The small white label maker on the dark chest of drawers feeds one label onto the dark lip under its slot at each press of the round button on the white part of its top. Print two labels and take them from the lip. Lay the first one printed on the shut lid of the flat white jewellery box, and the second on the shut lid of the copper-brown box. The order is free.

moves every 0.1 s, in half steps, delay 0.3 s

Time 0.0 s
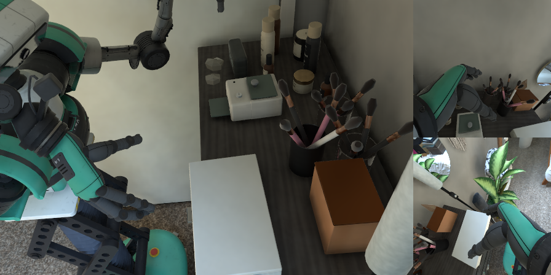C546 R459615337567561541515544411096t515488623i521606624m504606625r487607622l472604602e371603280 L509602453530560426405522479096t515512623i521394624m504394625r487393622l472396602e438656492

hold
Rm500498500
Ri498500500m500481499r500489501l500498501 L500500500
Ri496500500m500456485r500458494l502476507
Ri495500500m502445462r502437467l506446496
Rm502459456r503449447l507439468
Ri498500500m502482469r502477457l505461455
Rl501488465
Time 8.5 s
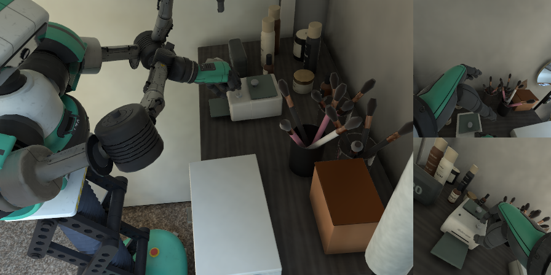C546 R497667445537593507591463517019t515523625i515571626m506543574r490540566l478539560e453612354 L510602453530560426405522479096t515512623i521394624m504394625r487393622l472396602e438656492

R501510496
R500510498
R500510498
R500510500
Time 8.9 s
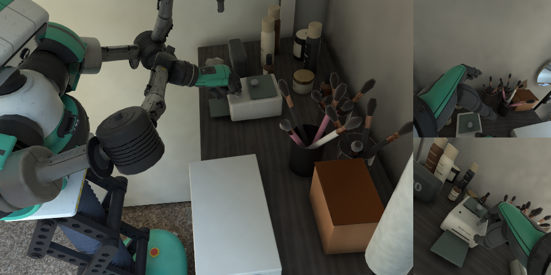C546 R498669444537593507591463517019t515523625i515571626m506543574r490540566l478539560e453613354 L510602453530560426405522479096t515512623i521394624m504394625r487393622l472396602e438656492

R500512500
R500512500
R500498500
R502498500
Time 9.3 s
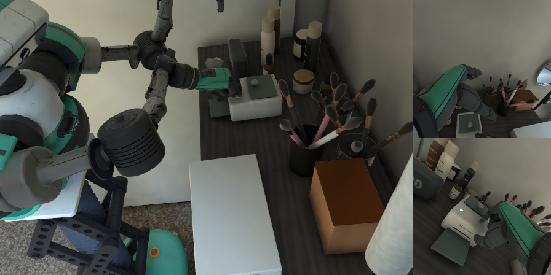C546 R498671444537593507591462517020t515523625i515572626m506543574r490540566l478539559e454614354 L509602453530560426405522479096t515512623i521394624m504394625r487393622l472396602e438656492

Ri500498499
Ri499498499
hold
hold
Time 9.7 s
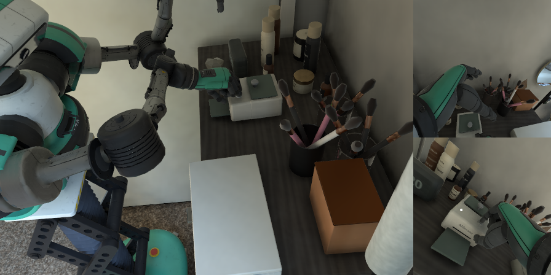C546 R498671444537593507591462517020t515523625i515572626m506543574r490540566l478539560e454614354 L510602453530560426405522479096t515512623i521394624m504394625r487393622l472396602e438656492

R500490500
R500480500
R498472499i500499500
R494472499
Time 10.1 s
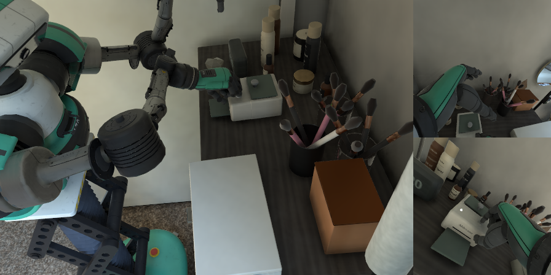C546 R498670444537593507591463517020t515522625i514571625m506543574r490540566l478539560e454614354 L509602453530560426405522479096t515512623i521394624m504394625r487393622l472396602e438656492

R494480501i500500501
R498492500
hold
hold
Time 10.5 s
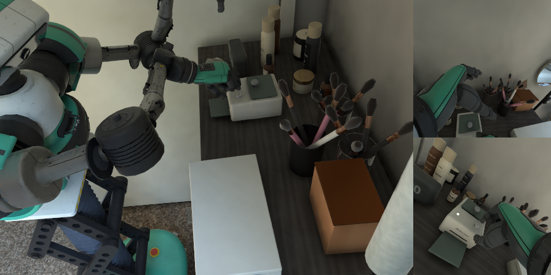C546 R497665444537593507591463517019t515522625i515571625m506543574r490540566l478539560e453612353 L510602453530560426405522479096t515512623i521394624m504394625r487393622l472396602e438656492

R486504503500498498500t500504500i500495500
R471506507501496494500t500507500i500492500
R459510509502494491500i501492499e497494507
R451514511504492489500t500506499i501493499
R447518512503490487500t500501499i500497499
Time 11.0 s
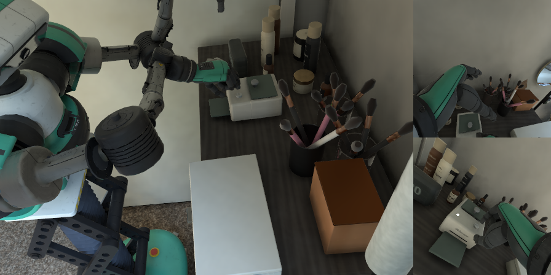C546 R496665445537593507591462518019t515523625i515570626m506543574r490540566l478539560e453612353 L510602453530560426405522479096t515512623i521394624m504394625r487393622l472396602e438656492

R451526509503492487500t501508498i501491498m500500499r500500499l501500499
R459534508503496485500t500501500i500499500m500501500r500500499l501500500
R464540506503500485500t500505499i500496499
R468546505505504485500t501515495i502486495m500500497r500500498l500500498e505548530
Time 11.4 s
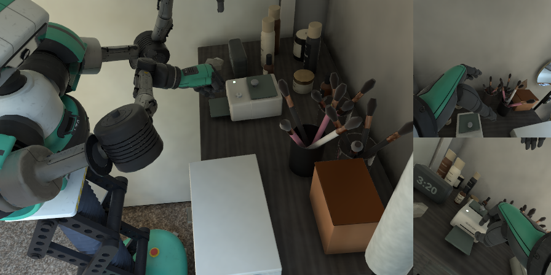C546 R486668447544589511586454522007t515531624i516562625m506543574r490540566l478539560e453612355 L509602453530560426405522479096t515512623i521394624m504394625r487393622l472396602e438656492

R476548503505506485500t499500500i500500501m500499500r500500501l500500501e506566525 Le500500500
R486540501503504487500t500506498i501494498m500500499r500500499l500500499e504560518
R494526499502502491500t499493502i498509502m500500502r500500501l500500501e502538508
R498514499t500495502i499507502
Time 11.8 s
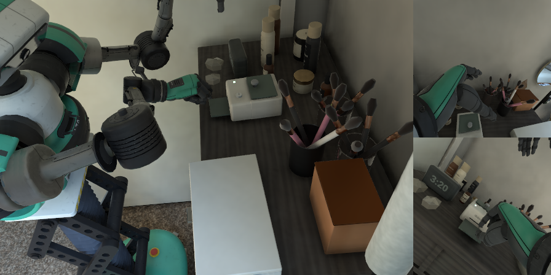C546 R478678448555582514580443520000t516540622i517552623m506544572r490540565l479539558e454622362 L509602453530560426405522479096t515512623i521394624m504394625r487393622l472396602e438656492

Rr500500501
hold
Ri500501500
hold
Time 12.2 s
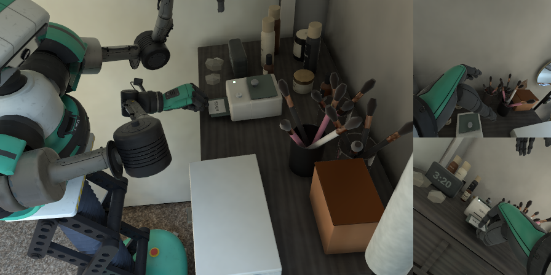C546 R477682449560579514577439518000t515535623i516558625m506544574r490540565l479539559e454627363 L510602453530560426405522479096t515512623i521394624m504394625r487393622l472396602e438656492

R504500499500500502500
R510502498e502514491
R512502499499502504500e503524487
R512502499499500504500e503518487
R512502499499500504500e502518489
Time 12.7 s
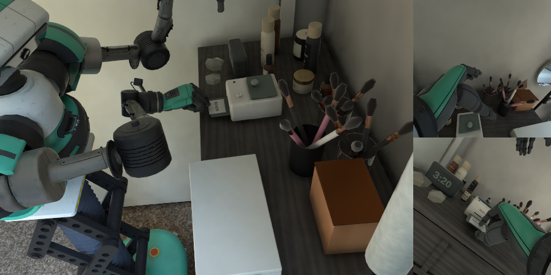C546 R477682449559579514577439518004t515533624i516560626m506544574r490540566l479539559e454628362 L510602453530560426405522479096t515512623i521394624m504394625r487393622l472396602e438656492

R512504499499500504500e502518489
R510502500e502514489
R508506500e501518494
R508506500500500500500e500514498
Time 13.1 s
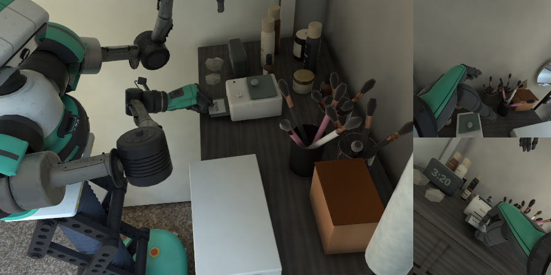C546 R480683448557581513579442518004t515533624i516561626m506544574r490540566l479539559e455632359 L510602453530560426405522479096t515512623i521394624m504394625r487393622l472396602e438656492

R508506500e500510498
R506506501
R500498500
hold
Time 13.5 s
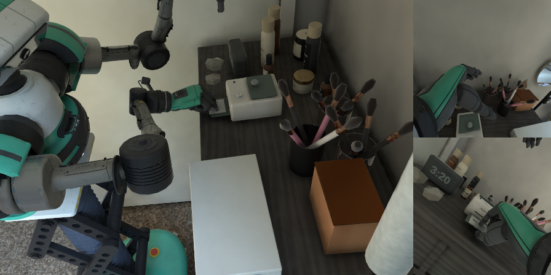C546 R482684449556582513580443519004t515533624i516561626m506544574r490540566l479539559e455635358 L510602453530560426405522479096t515512623i521394624m504394625r487393622l472396602e438656492

hold
hold
hold
hold
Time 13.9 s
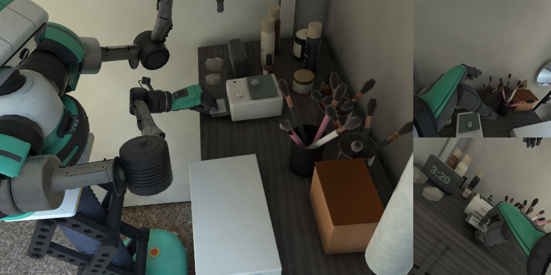C546 R482684449556582513580443519004t515533624i516561626m506544574r490540566l479539559e455635358 L510602453530560426405522479096t515512623i521394624m504394625r487393622l472396602e438656492

R498500499
R496500499
R491500498
R489500498
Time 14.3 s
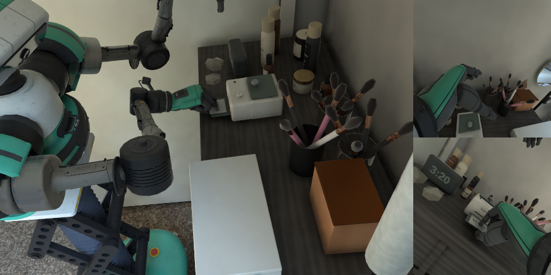C546 R482684449556582513580443519004t515533624i516561626m506544574r490540566l479539559e455635358 L509602453530560426405522479096t515512623i521394624m504394625r487393622l472396602e438656492

R490500500
R492500500e500510498
hold
hold
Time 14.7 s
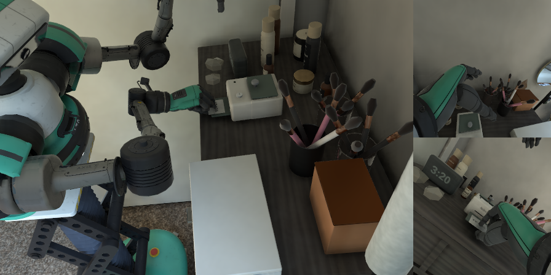C546 R480684448556582513580443519004t515533624i516561626m506544574r490540566l479539559e455636358 L510602453530560426405522479096t515512623i521394624m504394625r487393622l472396602e438656492

hold
R498502500502500489500t500505500e498518500
R498504499505500478500e495534505
R498506499506500472500t500505500e493542506
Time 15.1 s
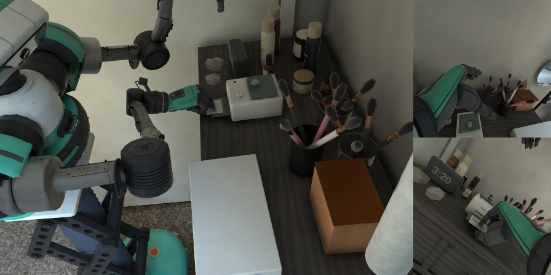C546 R479684448556582513580443519004t515533624i516561626m506544574r490540566l479539559e455637358 L510602453530560426405522479096t515512623i521394624m504394625r487393622l472396602e438656492

R498506499506500472500t500505500e492544502
R498506500506500474500t500505500e490544502
R498506500505500478500t500505500e492536500
R500498500503498487500t500503499i501495499
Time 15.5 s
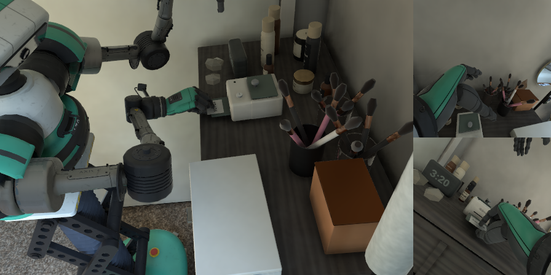C546 R479685448566573515571432517000t515537624i516561626m506544574r490540566l479539559e454643358 L510602453530560426405522479096t515512623i521394624m504394625r487393622l472396602e438656492

R500490500t500506497i501490497m500500497r500500498l500500498
R502480500501496498500t501509496i502489497r500500497l501500497
R504472499500494500500t500507497i500495498m500500497
R506464499500490500500t501507498i501495499m500500497r500500497l501501498
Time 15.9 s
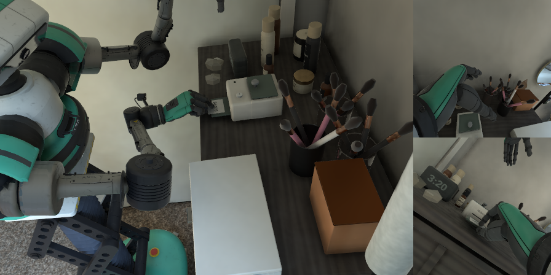C546 R480685448576562518560421515000t515541625i516559625m506544574r490540566l479539559e453649358 L509602453530560426405522479096t515512623i521394624m504394625r487393622l472396602e438656492

R506458499500488500500t501507498i501494498m500500497r500500497l500500498
R505458497500490500500t501507497i501492497m500500497l500500498
R503464497500492500500t500504498i500494498m500500497r500500497l500500498
R500478500500494500500t500501500i500498500m500500497l500501498
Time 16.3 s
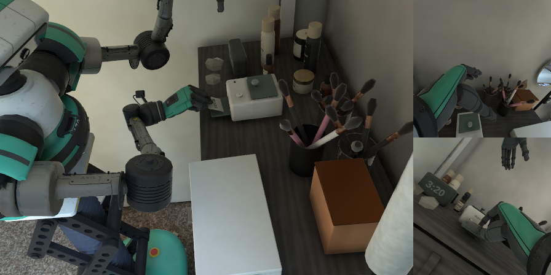C546 R480678449576561523559421518000t516544623i516556625m506544570r490540562l479540556e454645354 L510602453530560426405522479096t515512623i521394624m504394625r487393622l472396602e438656492

Rr500501499
Rr500502500
Rt501503499i501497499
R501496496i501496499m500500501l500500501
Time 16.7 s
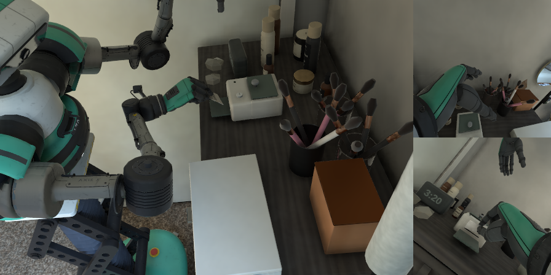C546 R481672448574562527558421521000t515544623i516556625m506544567r490540559l479540554e455642351 L510602453530560426405522479096t515512623i521394624m504394625r487393622l472396602e438656492

R504480483501500496500e503482485
R506462464504500491500e504472466
R509454440505498487500e502470438
R512456419505496487500t501504499e496468413
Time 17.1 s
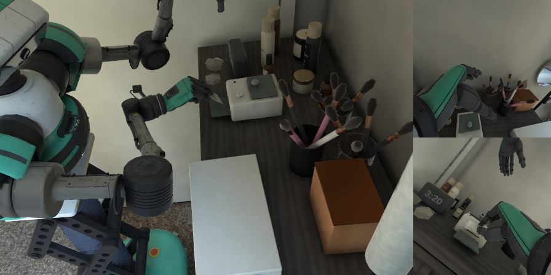C546 R481672448574562527558421521000t515544624i517556625m506544566r490542559l478540553e455642350 L510602453530560426405522479096t515512623i521394624m504394625r487393622l472396602e438656492

R515470404506496488500t501505498i500495498m500500499e487470398
R517490397504496491500t501506498i500494498m500500498r499500498l500501499e476478388
R517498397502496491500t501507497i501493497r499501498l500501498e466480389
R517500397502496491500t501508497i501492497m500501498r500501498e454484391
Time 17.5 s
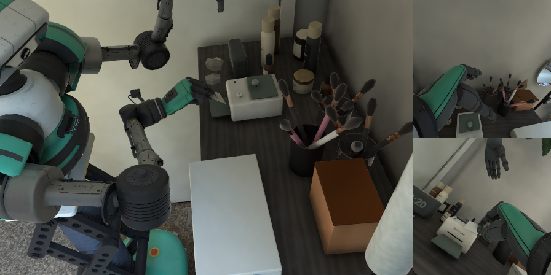C546 R483662434579553531550415519000t516544624i517556625m506544567r490542559l478540554e454634332 L510602453530560426405522479096t515512623i521394624m504394625r487393622l472396602e438656492

R517500397501494496500t502509497i502491497m500501498r500501498l500500498e440484391
R519502397498494500500e427478390
R519504395497494505500t501507498i501493498e413486397
R519504395497494505500t501506498m500500499e397500399
